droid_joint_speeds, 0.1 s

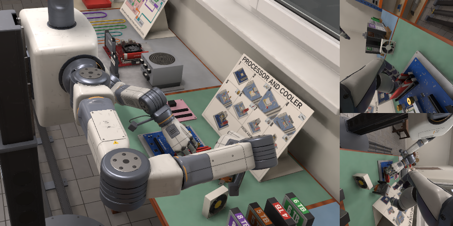R joints 87 97 -89 101 -38 77 43, 416 -415 240, 56 32 -77, -50 87 0, 16, tips 15 25 124, 15 69 125, 7 43 74, -10 41 66, -21 39 59. L joints 31 3 -69 108 13 -73 -22, 405 -165 60, 53 3 -84, -1 100 4, 2, tips 16 -37 124, 22 -54 126, 4 -55 124, -13 -49 121, -28 -51 109. Torso joints 668. Camera -166 -1168 1008, 37 74 -56, 92 -39 8

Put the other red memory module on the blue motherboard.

[0.00, 0.00, 0.00, 0.00, 0.00, 0.00, 0.00, 0.83, 0.000, 0.000, 0.000, 0.000, 0.000, 0.000, 0.000, 0.000, 0.000, 0.000, 0.000, 0.000, 0.000, 0.000, 0.000, 0.01, -0.06, -0.01, 0.02, -0.02, -0.08, 0.03, 1.00, -0.006, 0.051, 0.027, 0.002, -0.028, 0.014, -0.002, -0.013, 0.016, 0.000, 0.000, 0.000, 0.000, 0.000, 0.000, -0.001]
